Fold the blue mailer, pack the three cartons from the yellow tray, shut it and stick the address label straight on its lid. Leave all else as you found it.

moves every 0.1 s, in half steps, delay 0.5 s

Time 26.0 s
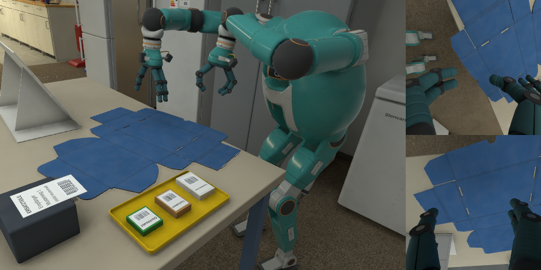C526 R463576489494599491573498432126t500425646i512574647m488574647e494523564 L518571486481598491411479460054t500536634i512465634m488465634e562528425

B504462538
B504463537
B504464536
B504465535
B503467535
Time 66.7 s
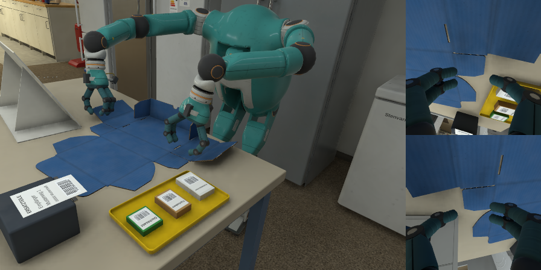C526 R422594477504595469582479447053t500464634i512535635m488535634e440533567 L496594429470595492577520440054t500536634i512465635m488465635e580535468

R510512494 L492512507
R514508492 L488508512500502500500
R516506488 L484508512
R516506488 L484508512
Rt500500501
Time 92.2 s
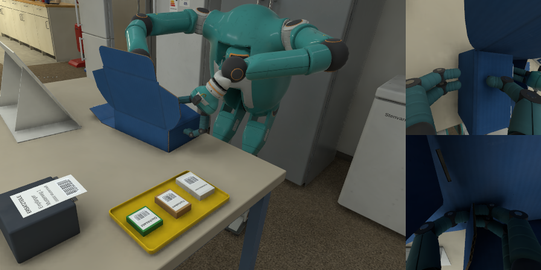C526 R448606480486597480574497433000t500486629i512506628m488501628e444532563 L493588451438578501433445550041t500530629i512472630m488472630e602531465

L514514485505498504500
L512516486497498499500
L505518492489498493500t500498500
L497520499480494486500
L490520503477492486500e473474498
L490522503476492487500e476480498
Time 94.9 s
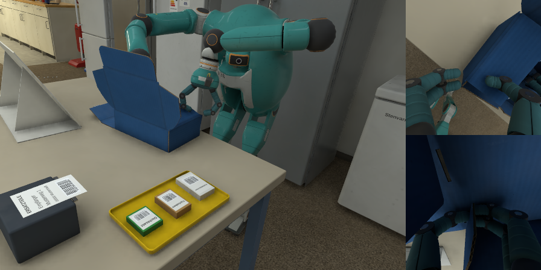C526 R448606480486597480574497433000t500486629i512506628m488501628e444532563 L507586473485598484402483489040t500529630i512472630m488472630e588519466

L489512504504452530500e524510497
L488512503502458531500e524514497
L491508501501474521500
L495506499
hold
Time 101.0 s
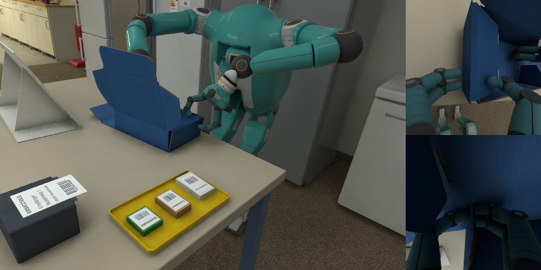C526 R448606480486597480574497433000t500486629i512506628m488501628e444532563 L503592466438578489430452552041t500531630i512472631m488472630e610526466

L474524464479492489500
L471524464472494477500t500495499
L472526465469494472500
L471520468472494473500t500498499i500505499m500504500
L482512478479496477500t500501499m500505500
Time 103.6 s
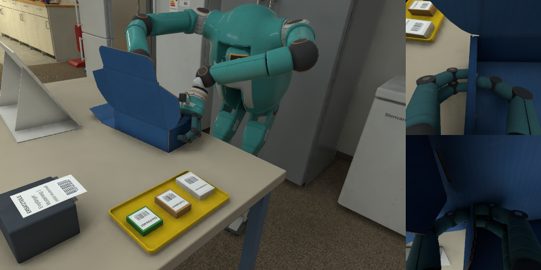C526 R448606480486597480574497433000t500486629i512506628m488501628e444532563 L492601450465574442419507558005t500512626i512490631m488491628e581534468

L497534495i500506497m500501500
L497536495t500498498i500504499m500498503
L499538494
L500536493t500499499
L502534492
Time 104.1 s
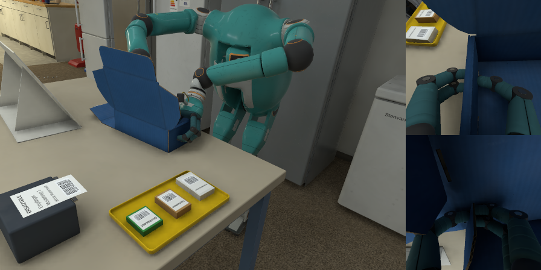C526 R448606480486597480574497433000t500486629i512506628m488501628e444532563 L492601450470570436419517557006t500514629i512490630m488492627e577534469

L502536492i500506498
L504536491
L504534491
L504532491m500501500
hold
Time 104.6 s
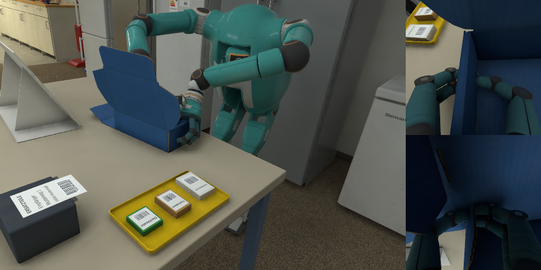C526 R448606480486597480574497433000t500486629i512506628m488501628e444532563 L492604450473571435419519555008t500513628i512487632m488489630e575535469

Lt500501501
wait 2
R500518500t500506498i500496500m500498499
R501526506t500500501i500499500m500499500
R500526507503496501500t500498500i500501500m500501500
R497518511t500497500i500503500m500503500
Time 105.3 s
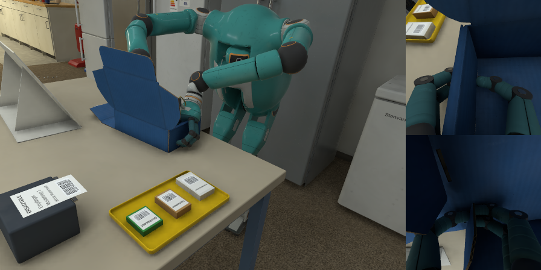C526 R448606480486597480574497433000t500486629i512506628m488501628e444532563 L492605450473571435419520555009t500513628i512487632m488488630e574536470

R490502515t500495501i500504501m500505500
R483484518t500491502i500509502m500513501
R475466517t500489502i500512502m500515501
R475458517t500495500i500509502m500512501 L505532492
R485454509t500501500m500507501
R496450498
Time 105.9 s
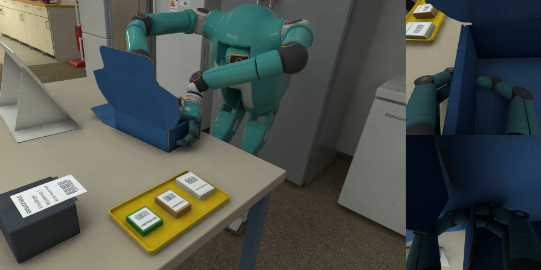C526 R448606481487597481575497434003t500485628i512508627m488503629e442532564 L492605450473571435419519555009t500513628i512487632m488489630e575536469

R500446493i500501501m500502501
R499448494503494501500t500498500i500503501m500504501
R483466503505466504500t500492500i500508500m500509500
R465484512506434510500i500508500m500508500
R457492514507420512500t500495500
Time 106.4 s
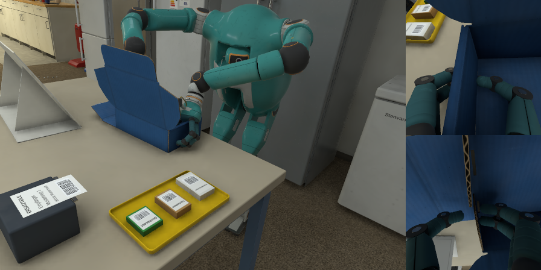C526 R443594486487597481576498435024t500477629i512519630m488518630e438524569 L492605450472571436419519556009t500514628i512487632m488489630e575536469

R460492510509418511500
R465492507509418511500
R469492507507416512500
R474492507507416512500
R475494508507418512500
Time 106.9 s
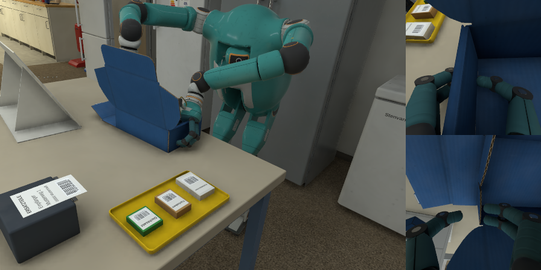C526 R439583488487597480593504464038t500472629i512527630m488527631e436520574 L492605450472571436419518556009t500514628i512487632m488489630e575536469

R477500509506418513500e493496511
R479504508504416514500e492496514
R479508508502416515500
R479516512501418513500
R478522513498418513500
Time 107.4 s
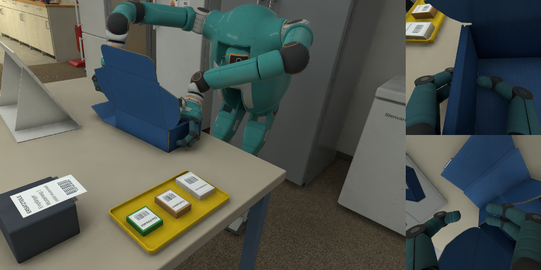C526 R431580491492597479590516540040t500471629i512528630m488528631e433520578 L492605450472571436419518556009t500514628i512487632m488489630e575536469

R478526513497418514500
R477532516494418513500
R476534519493418511500
R474536523492418514500
R473536525492416514500
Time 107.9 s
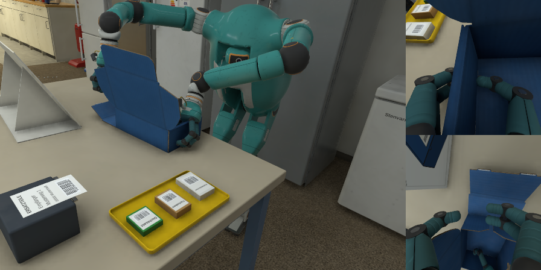C526 R425581495496597476533524591040t500471629i512528630m488528631e430521584 L492605450472571436419518556009t500514628i512487632m488489630e575536469

R472536526494416513500
R472534526493422511500
R481522516495452508500
hold
R501504497
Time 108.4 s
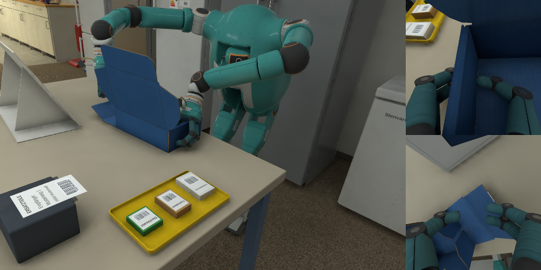C526 R419589501504595469456529585040t500471629i512528630m488528631e427528593 L492605450472571436419518556009t500514628i512487632m488489630e575536469

hold
hold
hold
hold
hold
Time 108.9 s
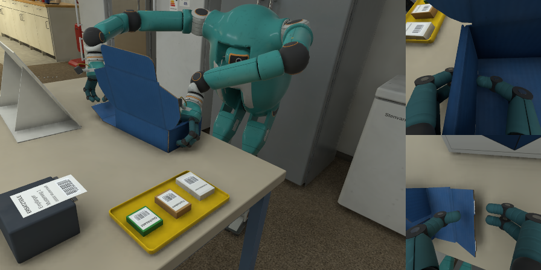C526 R414594506510594468421527556040t500471629i512528630m488528631e426531596 L492605450472571436419518556009t500514628i512487632m488489630e575536469

R498506492
hold
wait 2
R504524500
R512544500
R519542493
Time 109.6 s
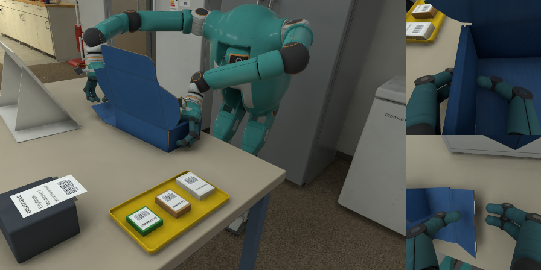C526 R414595505510594469422527556040t500471629i512528630m488528631e426531596 L492605450472571436419518556009t500514628i512487632m488489630e575536469

R522528487500502500500
R529514478
R535504472e505494478
R539494467506500506500
R539484467508500509500
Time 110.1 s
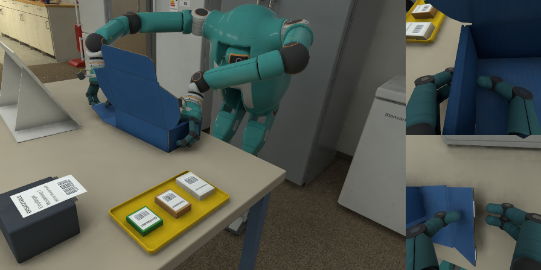C526 R417601505510594469422527556040t500471629i512528630m488528631e426534596 L492605450472571436419518556009t500514628i512487632m488489630e575536469

R534468470502500503500
R523454477493502497500i500499500
R520446479487502489500
R523444479484500484500
R523446477482502483500
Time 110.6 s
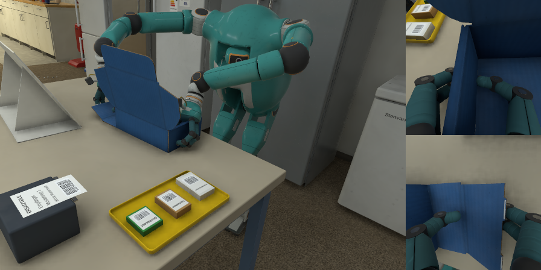C526 R427601499507596471421523557040t500471629i512529630m488528631e428532589 L492605450472571436419518556009t500514628i512487632m488489630e575536469

R527450475481502481500i500498500
R534454470477502474500i500498500
R542458465474504469500
R545468462473504467500m500498499
R545478462472502465500i500501500m500497499
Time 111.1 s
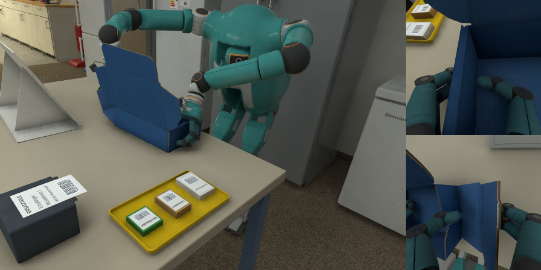C526 R434586493515590460425537555041t500471629i512529631m488529631e427528591 L492605449471571436419517557009t500514628i512487632m488489630e576536469

R546488463473500463500i500501500
R540498466476500463500
R514516485482496466500m500497500
R485534507490490471500
R473550516501488486500
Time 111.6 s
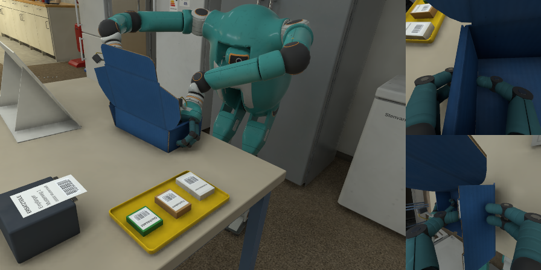C526 R445574484537570439441568543040t500471629i512527631m488529630e427534595 L492605449471571436419518556009t500514628i512487632m488489630e576536469

R473560516509490504500m500501501
R481556511511498514500
R489550504508508521500m500504503
R496538500504520530500m500503501
R501532497501526537500
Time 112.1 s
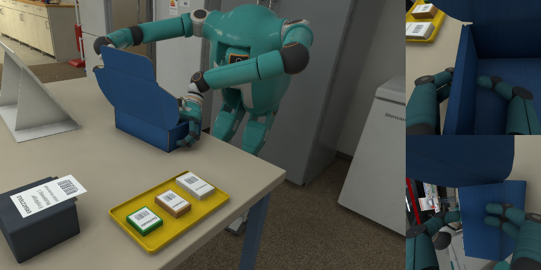C526 R448579483556550434460586531039t500470630i512528631m488525629e429548595 L492605449472571436419519556009t500514628i512487632m488489630e575536469

R504532495499524538500e488448514
R505534492499522538500t500503501e492440495
R503532493498520536500
R504530495499516533500t500504501
R505526492502512534500t500504500
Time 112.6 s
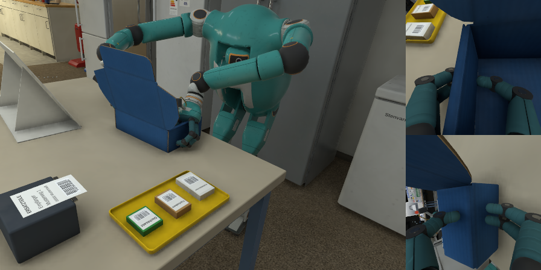C526 R445589485536564432446574540042t500468629i512528631m488528631e427544599 L492605449472571436419519556009t500514628i512488632m488489630e575536469

R504520491511508538500t500504499
R504518491519506543500
R504516491520504544500e521492441
R502516492518502538500t500500499i500495500m500495500
R499512494515502526500t500499500
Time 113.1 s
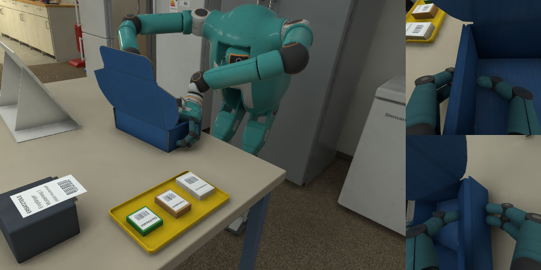C526 R446596484503569428432554549041t500470630i512528631m488528631e426537596 L492605449472571436419519556008t500514628i512488632m488489630e575536469

R495510499512502516500i500495500m500495500
R493508497508500514500i500495500m500500499
R493510497508500514500i500495500
R493508497508500514500i500495500m500502500
R492506498510500513500i500495500
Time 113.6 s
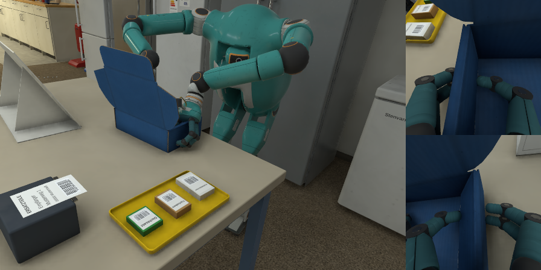C526 R447599483476576440420520557037t500471629i512525631m488525631e431536583 L492605449472571436419519556008t500514628i512488632m488489630e575536469

R492508498510500513500i500495500
R492508498508500514500i500495500
R490508499508500514500t500506498i500498499m500497499
R490508499507500512500t500515494i500493495m500491496
Rt500521490i500488492m500485493
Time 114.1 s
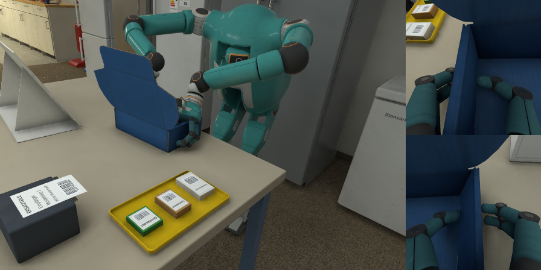C526 R445600483466577446419505558034t500470630i512518631m488525631e433535579 L492605449472571436419519556008t500514628i512488632m488489630e575536469

R493508497501500502500t500520490i500487492m500486493
Rt500516493i500486493m500488496
R495506499t500515493i500483492
Rt500514494i500482492m500492499
Rt500515493i500481491m500491498
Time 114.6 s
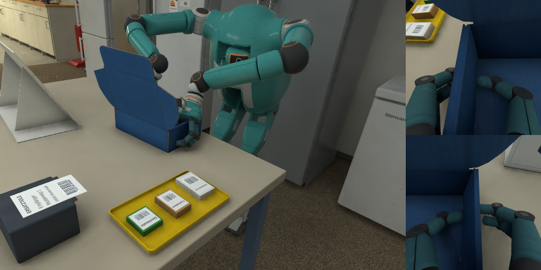C526 R444601484458576451419493558018t500479627i512512628m488517627e435534575 L492605449472571436419519556008t500514628i512488632m488489630e575536469

Rt500516491i500481490m500490497
Rt500516491i500480490m500490496
Rt500517490i500480489m500490495
R499510494502498503500t500515491i500484491m500492496
R500516496503498510500t500511494i500486493m500494497
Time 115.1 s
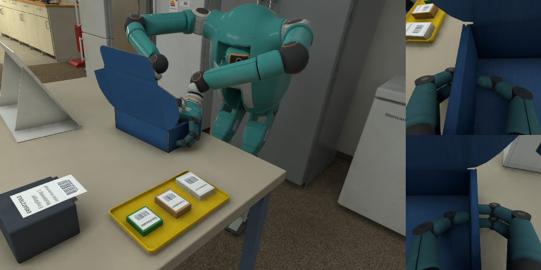C526 R444601484457576452420492559005t500486627i512509629m488508626e435534575 L492605449472571436419519556008t500514628i512488632m488489630e575536469

R501520497505496516500t500508496i500489495m500497499
R502524499508496516500t500505498i500491496m500499500
R500530500507498515500t500503499i500491496m500500501
R500536500i500492497m500502502
R498538501i500492497
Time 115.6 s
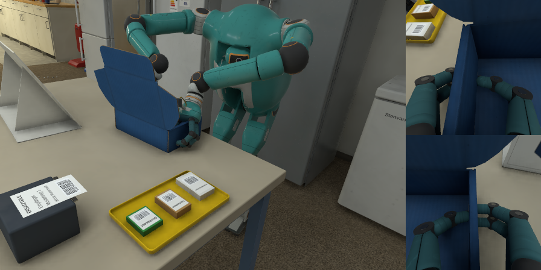C526 R444601484455575452420490559004t500486628i512508631m488508627e435534575 L492605449472571436419519556008t500514628i512488632m488489630e575536469

R498538501t500502499i500493497
R496538500m500501501
R496538500t500501500
R494536501
R494536501i500492497
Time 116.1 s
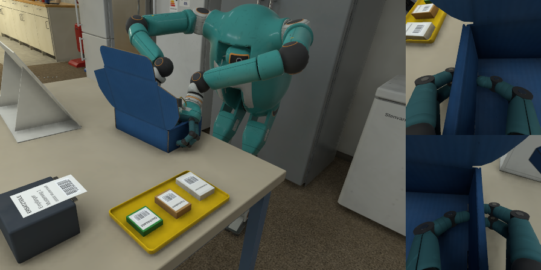C526 R444602484449573455421480558006t500486628i512511632m488510629e438535571 L492605449472571436419519556008t500514628i512488632m488489630e575536469

R494536501
R494538501m500501500
R492538502
hold
hold
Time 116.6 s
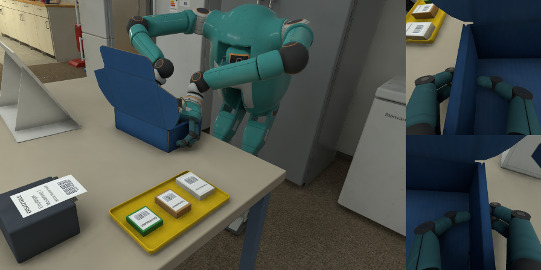C526 R444603484448574457421479558007t500487628i512512633m488511630e438535570 L492605449472571436419519556008t500514628i512488632m488489630e575536469

R491520501m500499499 L503524493t500499500
R495512503t500502500i500489495m500498499 L504518495t500498499i500507497m500502499
R501508509t500502499 L505512497499506505500t500497499
R508506521m500498499 L508508502t500496499i500508497m500503499
R520506541493490500500m500498499 L519506516497504507500
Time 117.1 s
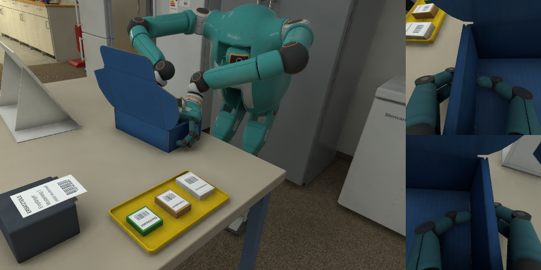C526 R444604484447573457422478559007t500488628i512513633m488512630e439536569 L492605449472571436419519556008t500514628i512488632m488489630e575536469

R530506557i500488494 L530508531i500508497
R533508562 L536510537t500496498
R529510555493488497500 L538512536499500503500
R516510535 L537512531i500506497
R506510517 L533512527
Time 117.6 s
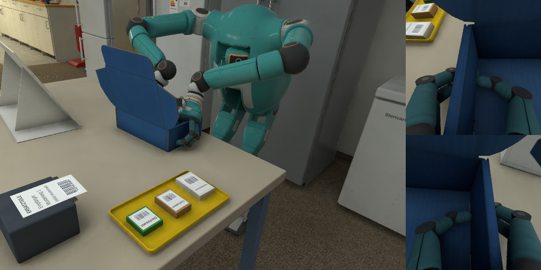C526 R447604488446573458423477559007t500488628i512514634m488512630e438536571 L493605452471571436420518557007t500513629i512489632m488490630e576536469

L520512514
L511512503
hold
hold
R496506500 L504506500
